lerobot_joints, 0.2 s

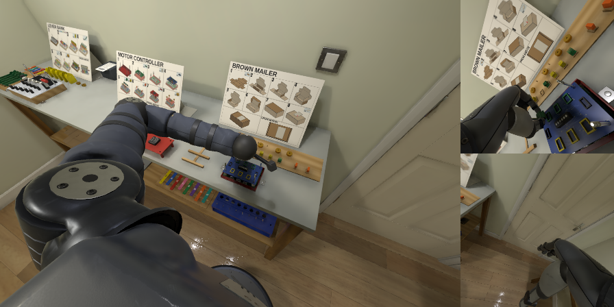R joints -8 65 54 127 79 -105 16, 357 -452 331, 0 0 -100, 100 0 0, 96, tips 15 -12 123, 21 106 124, 4 106 125, -13 107 122, -28 104 102. L joints 62 56 -88 121 25 -92 75, 475 294 74, -7 35 -93, -98 -21 -1, 2, tips 15 -35 124, 16 -59 125, 7 -45 63, -10 -42 57, -22 -42 51. Torso joints 735. Base. Head 38 50. Camera 110 47 622, 50 40 -77, 62 -78 0
{"right_j1.pos": -8.2, "right_j2.pos": 64.6, "right_j3.pos": 53.8, "right_j4.pos": 126.8, "right_j5.pos": 79.0, "right_j6.pos": -105.0, "right_j7.pos": 15.9, "right_grip.pos": 100, "right_thumb_x.pos": 14.9, "right_thumb_y.pos": -12.0, "right_thumb_z.pos": 123.1, "right_index_x.pos": 21.1, "right_index_y.pos": 105.6, "right_index_z.pos": 124.2, "right_middle_x.pos": 3.9, "right_middle_y.pos": 106.2, "right_middle_z.pos": 125.3, "right_ring_x.pos": -12.6, "right_ring_y.pos": 106.7, "right_ring_z.pos": 121.6, "right_little_x.pos": -28.2, "right_little_y.pos": 104.4, "right_little_z.pos": 102.2, "left_j1.pos": 61.7, "left_j2.pos": 56.2, "left_j3.pos": -87.6, "left_j4.pos": 120.9, "left_j5.pos": 24.9, "left_j6.pos": -92.0, "left_j7.pos": 74.8, "left_grip.pos": 2, "left_thumb_x.pos": 15.3, "left_thumb_y.pos": -35.3, "left_thumb_z.pos": 123.9, "left_index_x.pos": 16.0, "left_index_y.pos": -59.4, "left_index_z.pos": 124.7, "left_middle_x.pos": 6.7, "left_middle_y.pos": -45.1, "left_middle_z.pos": 63.3, "left_ring_x.pos": -9.7, "left_ring_y.pos": -42.0, "left_ring_z.pos": 56.7, "left_little_x.pos": -21.8, "left_little_y.pos": -41.8, "left_little_z.pos": 50.8, "t1.pos": 735.3, "forward.pos": 0.0, "left.pos": 0.0, "turn_left.pos": 0.0, "pan.pos": 38.4, "tilt.pos": 50.4}

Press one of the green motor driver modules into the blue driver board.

{"right_j1.pos": -8.2, "right_j2.pos": 64.5, "right_j3.pos": 53.9, "right_j4.pos": 126.8, "right_j5.pos": 79.0, "right_j6.pos": -105.0, "right_j7.pos": 15.8, "right_grip.pos": 100, "right_thumb_x.pos": 14.9, "right_thumb_y.pos": -11.9, "right_thumb_z.pos": 123.1, "right_index_x.pos": 21.1, "right_index_y.pos": 105.6, "right_index_z.pos": 124.3, "right_middle_x.pos": 3.9, "right_middle_y.pos": 106.2, "right_middle_z.pos": 125.3, "right_ring_x.pos": -12.6, "right_ring_y.pos": 106.7, "right_ring_z.pos": 121.6, "right_little_x.pos": -28.2, "right_little_y.pos": 104.3, "right_little_z.pos": 102.2, "left_j1.pos": 61.4, "left_j2.pos": 56.1, "left_j3.pos": -87.7, "left_j4.pos": 120.8, "left_j5.pos": 24.8, "left_j6.pos": -92.0, "left_j7.pos": 74.9, "left_grip.pos": 0, "left_thumb_x.pos": 16.2, "left_thumb_y.pos": -45.2, "left_thumb_z.pos": 120.7, "left_index_x.pos": 17.4, "left_index_y.pos": -49.8, "left_index_z.pos": 121.3, "left_middle_x.pos": 6.7, "left_middle_y.pos": -45.0, "left_middle_z.pos": 62.4, "left_ring_x.pos": -10.2, "left_ring_y.pos": -42.5, "left_ring_z.pos": 56.1, "left_little_x.pos": -21.4, "left_little_y.pos": -41.5, "left_little_z.pos": 51.0, "t1.pos": 735.3, "forward.pos": 0.0, "left.pos": 0.0, "turn_left.pos": 0.0, "pan.pos": 38.2, "tilt.pos": 50.4}
